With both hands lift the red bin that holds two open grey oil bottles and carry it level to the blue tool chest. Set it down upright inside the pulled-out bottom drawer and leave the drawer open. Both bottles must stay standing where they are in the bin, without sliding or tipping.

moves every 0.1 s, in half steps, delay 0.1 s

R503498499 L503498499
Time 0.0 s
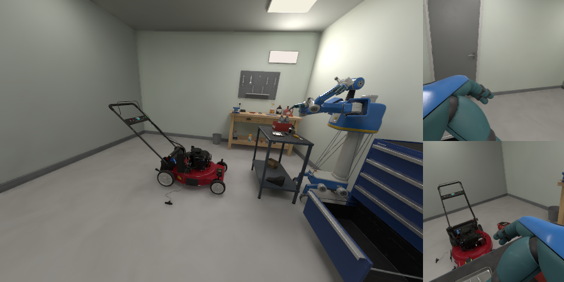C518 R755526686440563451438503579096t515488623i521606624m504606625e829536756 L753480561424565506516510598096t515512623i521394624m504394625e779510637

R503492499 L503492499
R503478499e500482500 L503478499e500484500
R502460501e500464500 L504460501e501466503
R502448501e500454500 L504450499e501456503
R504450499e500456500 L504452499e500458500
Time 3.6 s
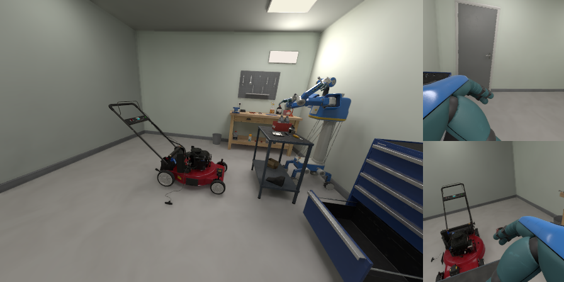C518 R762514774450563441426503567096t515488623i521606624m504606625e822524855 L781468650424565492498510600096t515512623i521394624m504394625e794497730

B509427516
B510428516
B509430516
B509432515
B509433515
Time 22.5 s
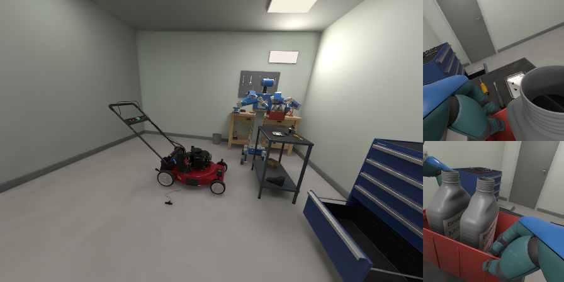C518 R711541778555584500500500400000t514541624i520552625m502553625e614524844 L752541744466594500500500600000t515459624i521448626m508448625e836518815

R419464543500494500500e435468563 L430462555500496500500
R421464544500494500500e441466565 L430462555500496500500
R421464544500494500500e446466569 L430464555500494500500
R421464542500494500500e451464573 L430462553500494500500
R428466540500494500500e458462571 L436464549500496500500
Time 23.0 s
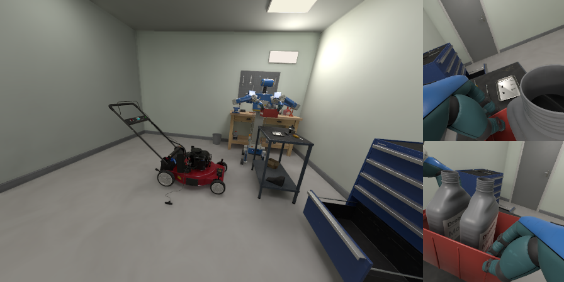C518 R693534787555584502505499400000t514541624i520552625m502553625e602518859 L736534755466594498495500600000t516459624i521448626m508448625e827519807

R436470534500494500500e466468565 L443468545500496500500m497513493
R448474530500494500500e476472553 L454472538500496500500
R458478524e485476541 L465476531
R471482518502498501500e489480528 L476480524500498500500
R483484513 L486484517
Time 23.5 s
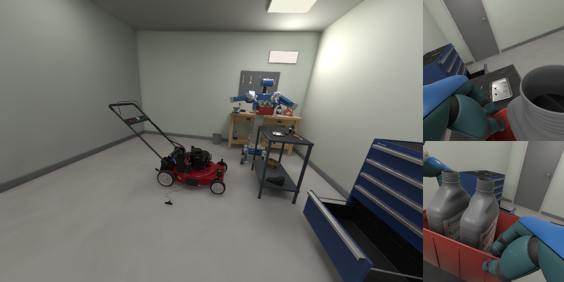C518 R678529795554584505510500400000t514541624i520552625m502553625e593509877 L722529765467594497491500600000t516459624i521448626m508448625e812518797

R493486508 L494486511499500502500
Ri499478489m503486492
hold
hold
R501492504
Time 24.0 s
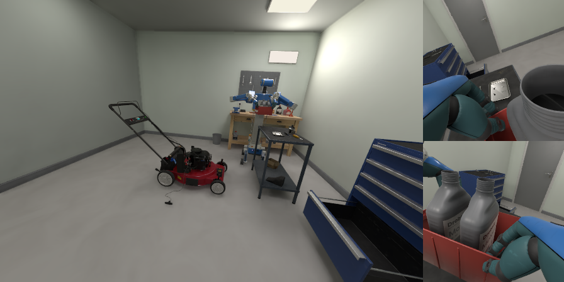C518 R676529795554584505510500400000t514541624i520552625m501552625e593508878 L721529765466594497491500600000t516459624i521448626m508448625e811518796

Lt507464479i497526486m497513492
L505488510
hold
hold
hold
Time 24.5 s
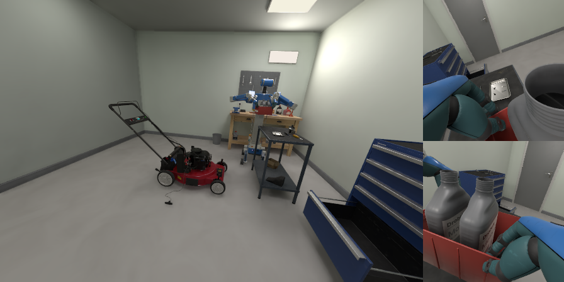C518 R676529795554584505510500400000t514541624i520552625m501552625e593508878 L721528766466594497491500600000t516459624i522448626m509448625e812518796

hold
Le511468497
Le524438497
Li496525486m497514491e528424499
R502490507 Le523426501
Lm498513493e516428503
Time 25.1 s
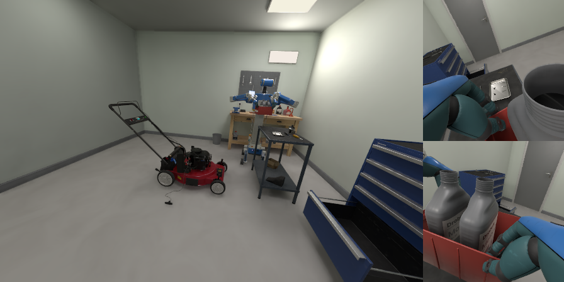C518 R676529795554584505510500400000t514541624i520552625m501552625e592508878 L721529766466594497491500600000t516459624i522448626m507448625e815508796

Lt508463479m501506497e510446503
Rt507535480m504485491 Li496524487m503504499
hold
Lt507464479m502507496
Li496526486m501510494
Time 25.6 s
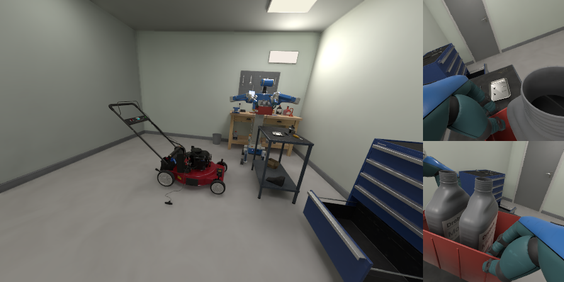C518 R676529795554584505510500400000t514541624i520552625m503553625e592508878 L721529766466594497491500600000t516459624i522448626m504447626e818498796

Rm501486492
B500497503
B500491509
B500482517
B500473525
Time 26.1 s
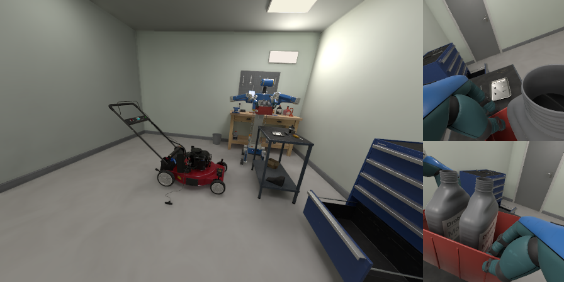C518 R677529795554584506511500401000t514541624i520552625m503553625e591508877 L722529766466594497489500599000t516459624i522448626m505447625e818498798

B500465532
B500457539
B501450547
B501445553
B502441557
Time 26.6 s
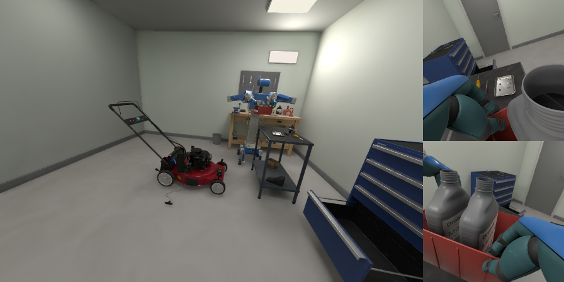C518 R671529793553584513524500403000t514541624i520552625m503553625e576507864 L720528771467594492477500597000t516459624i522448626m505447625e810498814

B502437560
B502433564
Lt506464480m500509496 B502430566
B503429567
B503430566
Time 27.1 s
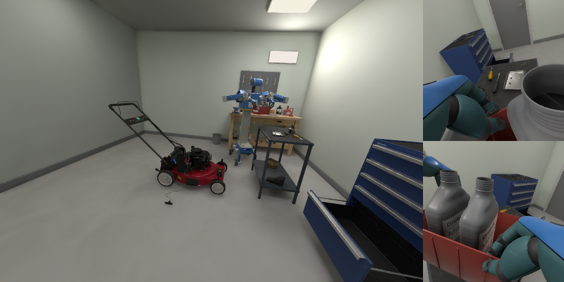C518 R664529789548584525546500411000t514541624i520552625m503553625e554508835 L716529778469594485455500589000t516459624i522448626m504447625e794498842

B502431565
B502433564
B502437560
B502441557
B502446552
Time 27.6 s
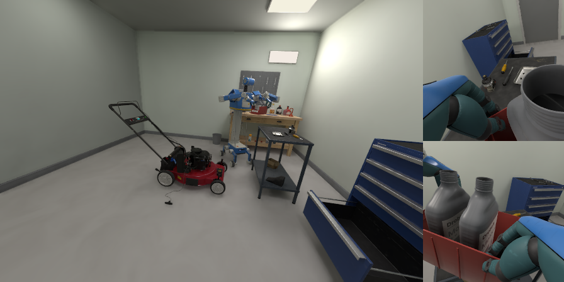C518 R655529781540584537567500426000t514541624i520552625m503553625e538508794 L708528784475594477433500574000t516459624i522448626m504447625e766498868

B501452546
B500458539
B500466532
B500474524
B500483516
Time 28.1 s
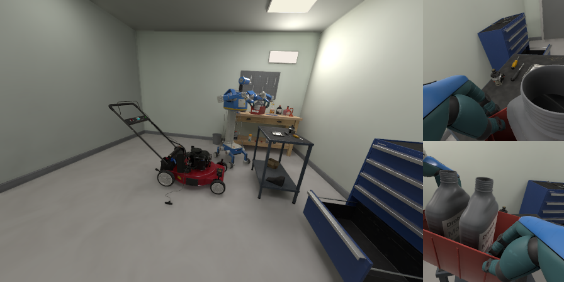C518 R651529776535584543577500437000t514541624i520552625m503553625e535508775 L704528787478594474423500564000t516459624i522448626m504447625e751498878

B500492509
Lt505465480 B499498503
B495500500
B490500501
B485500502
